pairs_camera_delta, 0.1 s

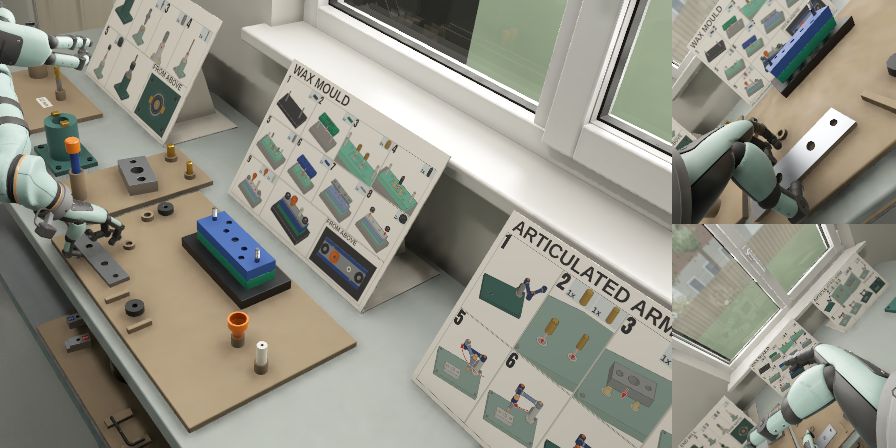R -332 -222 807, -10 -44 89, 88 38 29, 81, tips 13 -10 103, 18 89 104, 3 90 105. L -417 47 1240, -9 80 59, -75 33 -57, 32, tips 13 -9 92, 13 -71 94, 5 -36 62. Camera 827, 9 -80 -59

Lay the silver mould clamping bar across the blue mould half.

R: position x=+0 y=+0 z=+0 rotation rx=+0.1 ry=+0.1 rz=+0.0 | L: position x=-1 y=+7 z=+5 grip=-5 thumb thumb_x=+0 thumb_y=-5 thumb_z=-1 index index_x=+0 index_y=+5 index_z=-1 middle middle_x=+0 middle_y=+0 middle_z=-1
